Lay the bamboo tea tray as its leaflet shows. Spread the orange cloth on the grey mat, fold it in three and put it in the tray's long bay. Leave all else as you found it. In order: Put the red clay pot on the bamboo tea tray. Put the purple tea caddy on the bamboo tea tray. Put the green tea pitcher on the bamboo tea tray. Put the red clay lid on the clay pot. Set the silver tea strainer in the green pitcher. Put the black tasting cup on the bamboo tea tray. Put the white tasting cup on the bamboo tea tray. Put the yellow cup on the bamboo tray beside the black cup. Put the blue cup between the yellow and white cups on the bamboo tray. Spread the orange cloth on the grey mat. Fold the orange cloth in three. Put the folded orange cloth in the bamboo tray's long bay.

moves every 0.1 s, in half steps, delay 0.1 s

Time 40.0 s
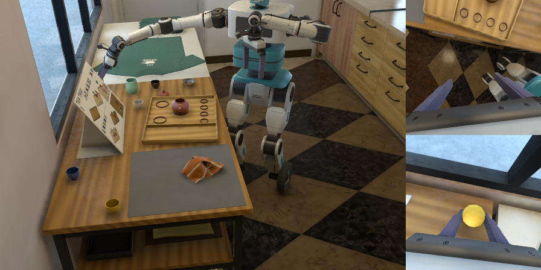C532 R341747801444582490482500598060e442684849 L556710730500600500456500590128e629657716

R522460483
R536452470501502503500
R551448456
R563450446499502502500
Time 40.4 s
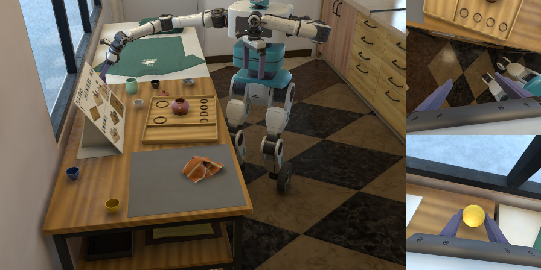C532 R348738796442581491483500599060e442681852 L556710731500600500456500590128e629657716

R570452440499502502500
R576460441499502502500e498488499
R582468443499502502500e499490497
R587478447e499492497
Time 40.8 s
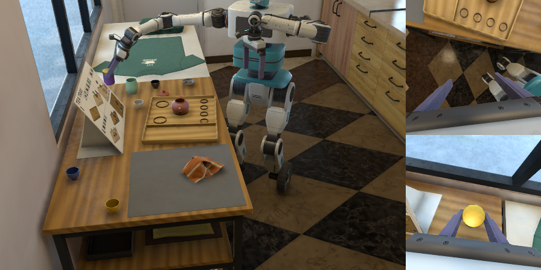C532 R364729784441580491485500599060e442679854 L556710730500600500456500590128e629657716

R590490448499500502500e499502491
R593498452e498502488
R598506456499498502500e498502484
R599508454
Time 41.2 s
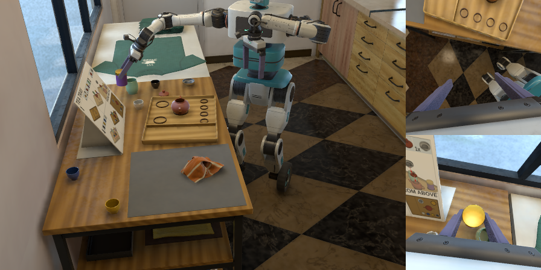C532 R384727773439579491485500599060e442678853 L556710730500600500456500590128e629657716

R597514453
R594520450
R594524450502498496500
R594526450502498494500
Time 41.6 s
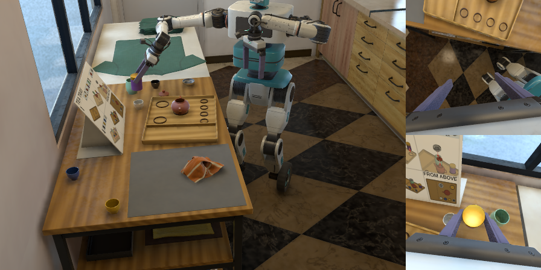C532 R405730763439578490484500599060e442680846 L556710730500600500456500590128e629657716

R592526449502498494500
R590528448500498494500
R586528453
R572526462502500496500
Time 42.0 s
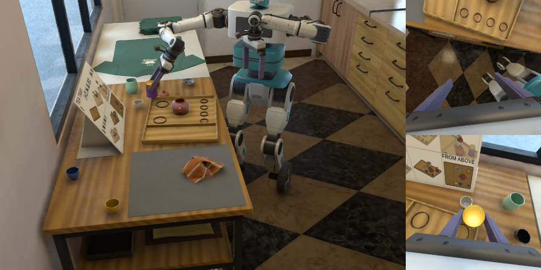C532 R426736752442581490483500599060e443685832 L556710730500600500456500590128e629657716

R553522470e510510459
R534518480499498497500e508506475
R517512490e505504489
R508506497e502502496
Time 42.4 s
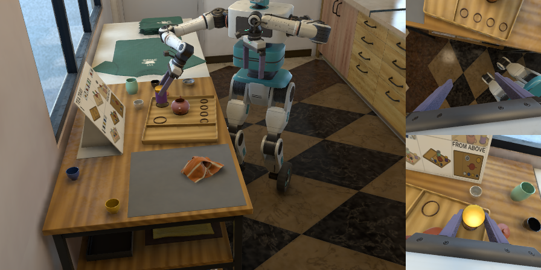C532 R436741747443582490482500598060e446688823 L556710730500600500456500590128e629657716

hold
hold
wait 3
R497498501
hold
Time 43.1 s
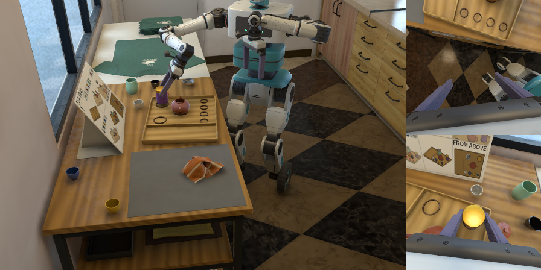C532 R437741747443582490482500598060e446688823 L556710730500600500456500590128e629657716

hold
hold
R500502500
R501504498
R501510498
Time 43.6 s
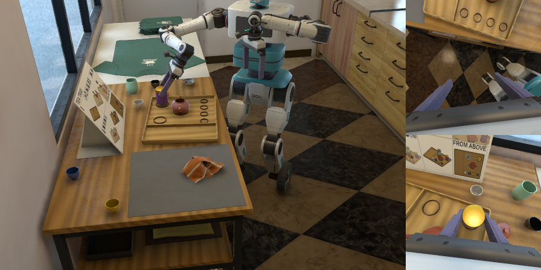C532 R437741747443582490482500598060e446688823 L556710730500600500456500590128e629657716

R503514499
R502516501
R500516500
R500512500
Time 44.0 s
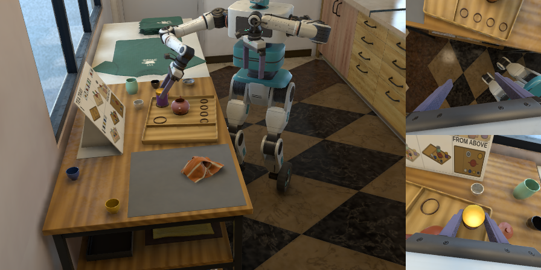C532 R437744746443582490482500598060e446689823 L556710730500600500456500590128e629657716

R500508500500500500515
hold
hold
hold
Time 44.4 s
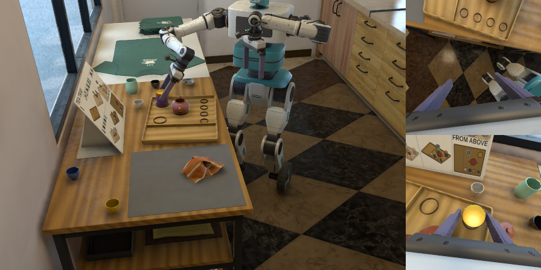C532 R437746746443582490482500598075e446690823 L556710731500600500456500590128e629657716

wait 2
R500494500
R500484500
R500470500
R497460501
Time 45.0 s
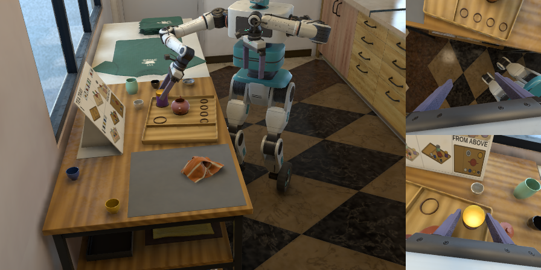C532 R437744746443582490482500598075e446689823 L556710730500600500456500590128e629657716

R493450506501502498500
R488446513
R477452525502502496500
R463464539502504494500
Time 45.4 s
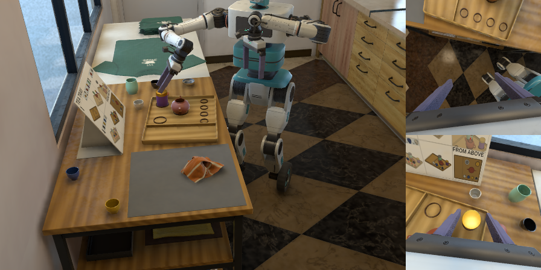C532 R435734748444582490483500599075e445685823 L556710730500600500456500590128e629657716

R448478552502506490500
R437490565500508489519
R429498573501508487500
R426502575503508488500
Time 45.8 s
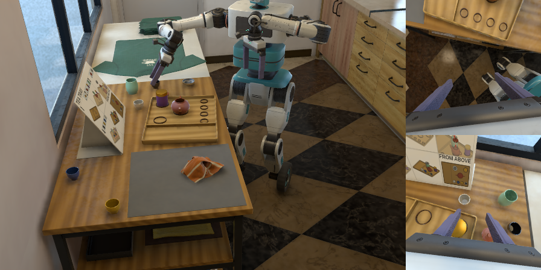C532 R424728758449586493487500599075e442682835 L556710730500600500456500590128e629657716

R426502575503510488500
R426502575501510487500
R426502575501508487500
R429506573500508489500
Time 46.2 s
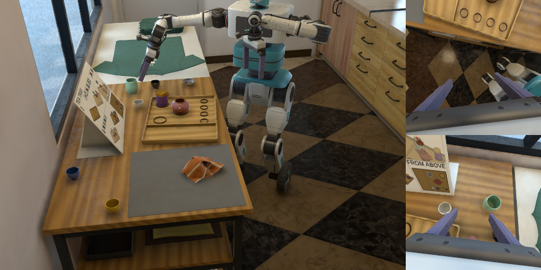C532 R408729775458590498494500600094e442679850 L556710730500600500456500590128e629657716

R440514562499508491500
R452520549500506494500
R467524534500504496500
R479526524502502496500
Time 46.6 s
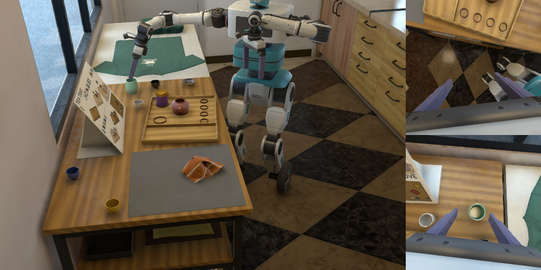C532 R394731788464593500499500600094e443678859 L556710731500600500456500590128e629657716

R489522511
R497516503500500500500
hold
hold
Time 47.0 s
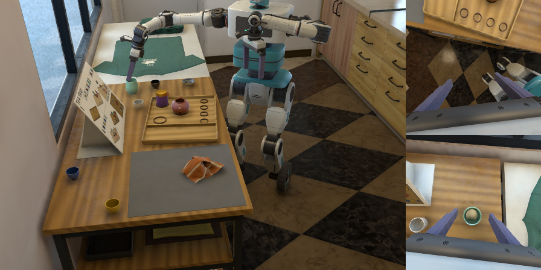C532 R391736791466594500500500600094e443678860 L556710730500600500456500590128e629657716

hold
R500506500
R500516500
R500528500
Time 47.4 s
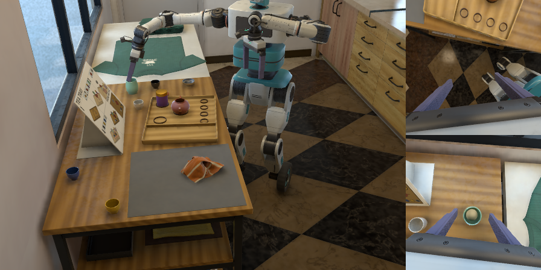C532 R391737792466594500500500600094e443678860 L556710730500600500456500590128e629657716

R499540497
R501552498
R501554498
R501548498499500502500
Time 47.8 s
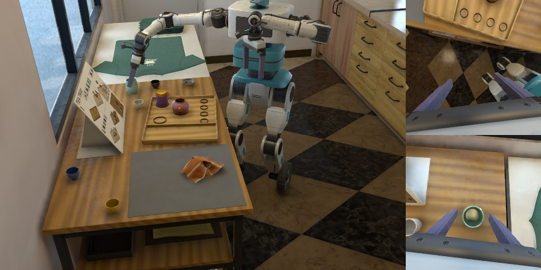C532 R391747791466594501500499600094e443679860 L556710730500600500456500590128e629657716

R500538500499500502471
R500524500
R500512500
R500504500
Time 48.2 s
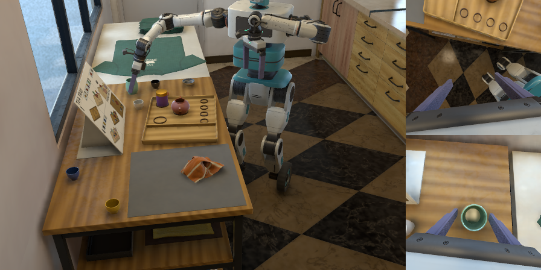C532 R391754791465594500500500600084e443681860 L556710731500600500456500590128e629657716

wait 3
R500500500500500500496
hold
hold
R500492500
R501484498
R505468487500496500500
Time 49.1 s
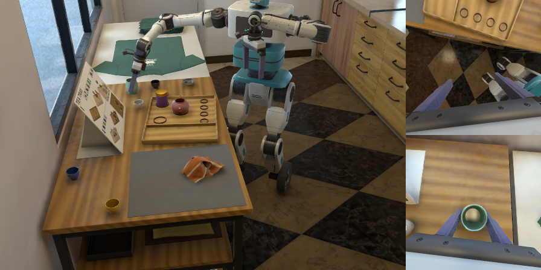C532 R391754791465594500500500600069e443681860 L556710730500600500456500590128e629657716

R513458473500490500500e497488492
R523448453500484500500
R530440437500480500500
R537440426500476500500
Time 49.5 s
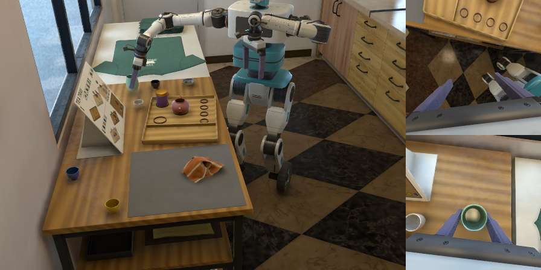C532 R394745785465594498493500600069e443679858 L556710731500600500456500590128e629657716

R542444418500472500500
R545454412500470500500
R546462409498470499500
R547476407498468499500
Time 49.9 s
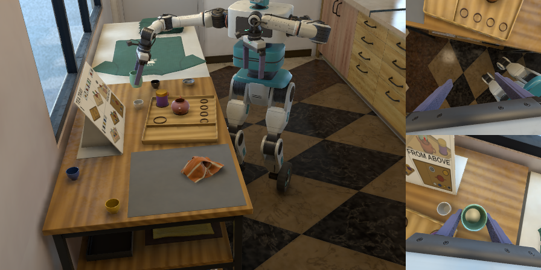C532 R403733768467594491473499596069e442680847 L556710731500600500456500590128e629657716

R548486403500468500500
R549494401500468500500
R552498400500466500500
R551506402497466501500
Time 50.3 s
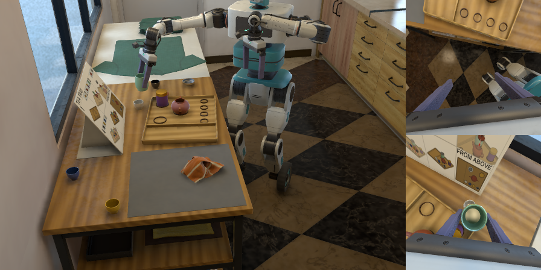C532 R414730747471594484450500587069e443680831 L556710730500600500456500590128e629657716

R550514404497468501500
R549524408498468499500
R546532409500468500500
R545542412499470502500
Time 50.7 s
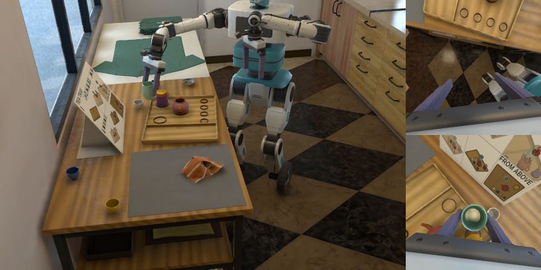C532 R426733726476594476430500572069e447682816 L556710730500600500456500590128e629657716

R544546419497472501500
R536544433498478499500
R528536449498482499500
R518526466497488501500
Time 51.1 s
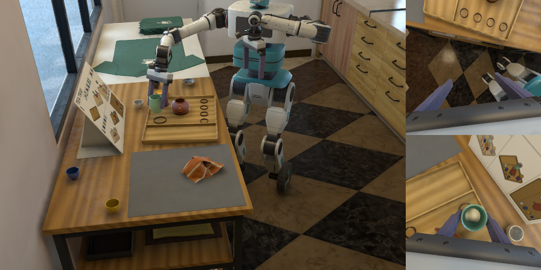C532 R435743708482594472417500556069e455685802 L556710730500600500456500590128e629657716

R509516482499494502500
R502506494500498500500
hold
R500500500
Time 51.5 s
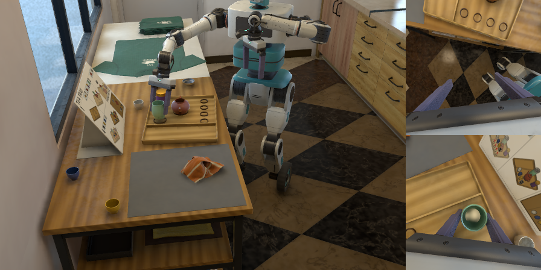C532 R438747704483594471414500550069e458687798 L556710730500600500456500590128e629657716

hold
hold
R500502500
R502504501
R502510501
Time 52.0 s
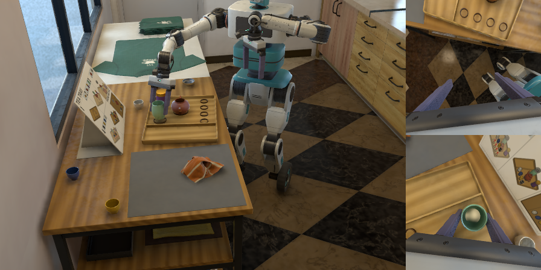C532 R438747703483594470414500550069e458687798 L556710730500600500456500590128e629657716

R500516500
R500518500
R500516500
R500512500
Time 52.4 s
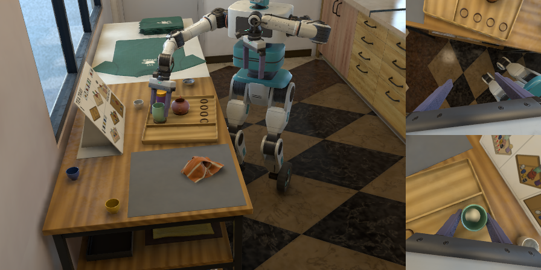C532 R438750703483594470414500550069e458688798 L556710730500600500456500590128e629657716

R500508500500500500515
hold
R500502500
hold
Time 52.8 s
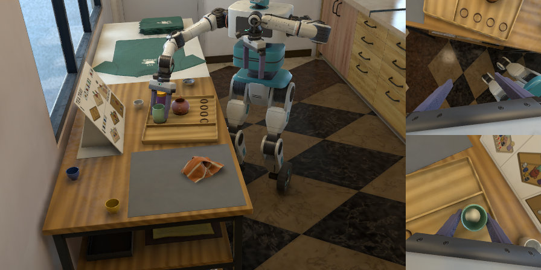C532 R438752703483594470414500550069e458689798 L556710731500600500456500590128e629657716

hold
hold
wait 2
R500494500
R500486500
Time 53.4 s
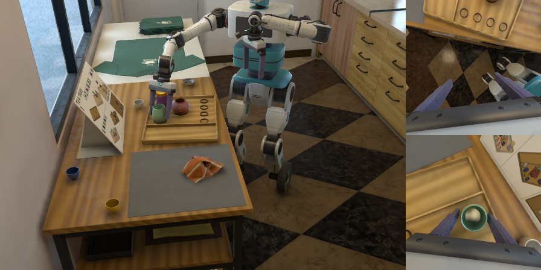C532 R438752703483594470414500550084e458689798 L556710730500600500456500590128e629657716

R500470500
R500458500
R499444502
R501436507500498500500
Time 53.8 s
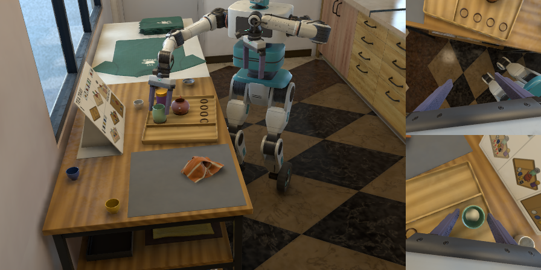C532 R438745704483594470414500550084e458687798 L556710730500600500456500590128e629657716

R502434522503492499500
R501440539505486498500
R502452559508480497500
R503464577510474496500
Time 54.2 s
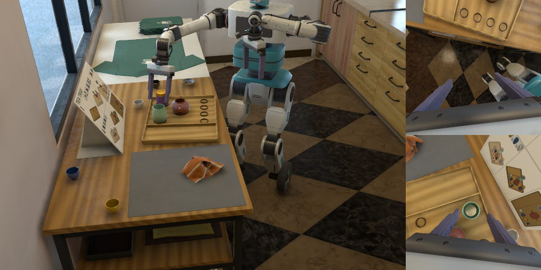C532 R439731710486595471410500544084e454681802 L556710730500600500456500590128e629657716

R502478594513470495500
R504492606515466495460
R504500612515462495460
R503502614517462496460
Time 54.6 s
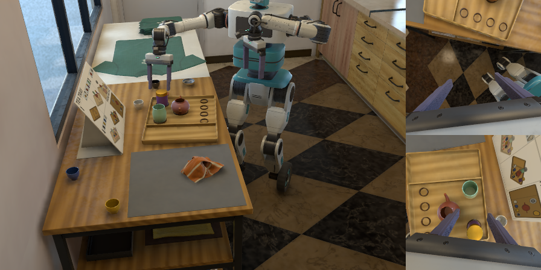C532 R439727731494597478402499521084e447679816 L556710730500600501456500590128e629657716

R503502614517462496500
R503504614518462499500e487490575
R502510611517462501471e491490574
R500518606515464500500
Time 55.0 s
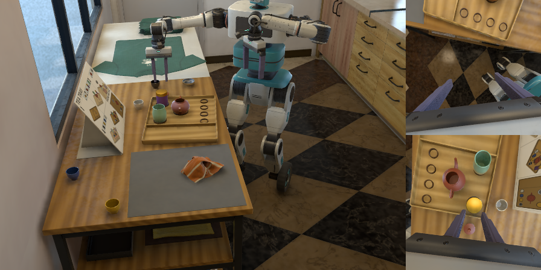C532 R439727756500599488400499492044e442678834 L556710731500600501456500590128e629657716

R501532593513470499500
R500544580513476501500
R500558558510480502500
R499564539506486500500
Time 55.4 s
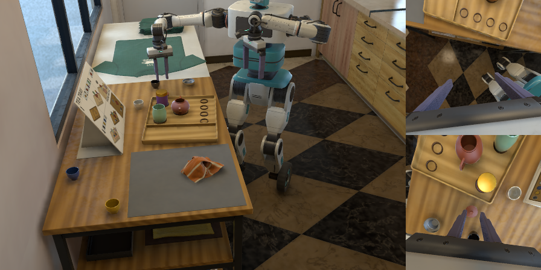C532 R439735775500600497404499471040e442678849 L556710731500600501456500590128e629657716

R500558522504494500500
R500546511502498501500
R498532504
R500520500500500500500
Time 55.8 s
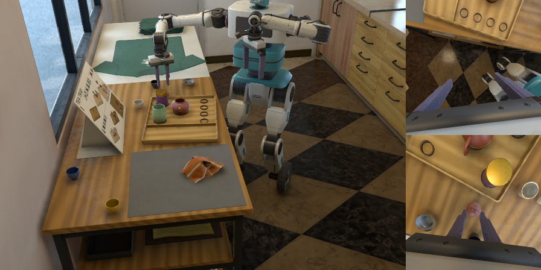C532 R439747779500600500406500466040e442680854 L556710730500600500456500590128e629657716

R501510498
hold
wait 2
R500506500
R499516502
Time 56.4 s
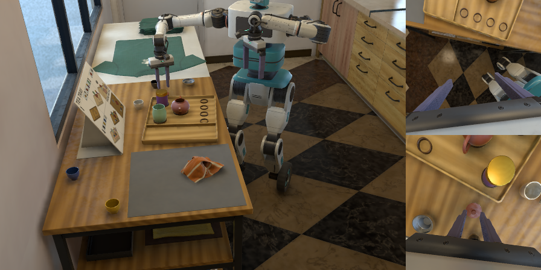C532 R439748779500600500406500466040e442681854 L556710731500600500456500590128e629657716

R497528501
R498532499500500500471
R500526500
R500514500
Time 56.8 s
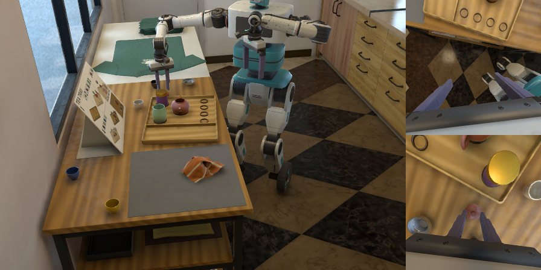C532 R438754779500600500406500466040e442682854 L556710731500600500456500590128e629657716

R500506500
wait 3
R500502500500500500496
hold
hold
R500494500
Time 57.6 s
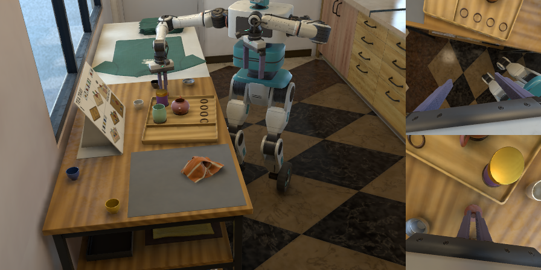C532 R438755779500600500406500466014e442682854 L556710731500600500456500590128e629657716

R501486498500498500500
R502468494
R504450491500496500500
R507430483500494500500
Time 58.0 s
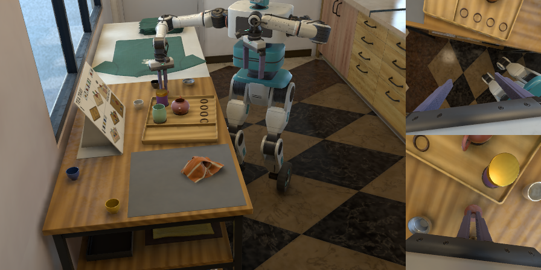C532 R439750778500600500406500465014e442682854 L556710731500600500456500590128e629657716

R512418477500492500500
R516418466501488498500e494480461
R521424455501482498500e496482442
R527440440502478501500
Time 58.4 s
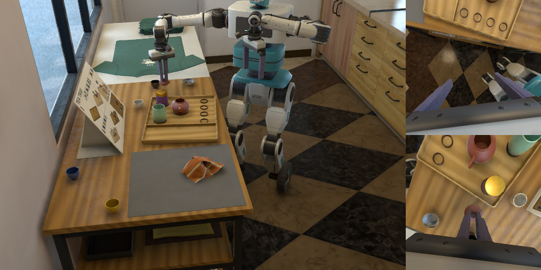C532 R441733772500600500409500458014e441679848 L556710731500600500456500590128e629657716

R533458429500474500500
R540476417500468500500
R544490410499466502500
R546500404499464502500
